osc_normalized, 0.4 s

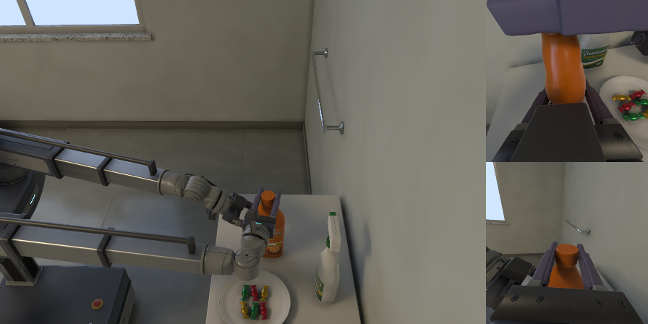R 939 -29 241, 22 98 1, 98 -22 0, 39. L 936 -47 122, 86 -13 -50, -15 -99 0, 59. Camera 935 -823 1065, -6 75 -66, 100 5 -3

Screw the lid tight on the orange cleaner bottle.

[0.024, -0.008, 0.005, -0.002, -0.001, -0.358, 0.28, 0.000, 0.000, 0.000, 0.000, 0.000, 0.000, -0.24]
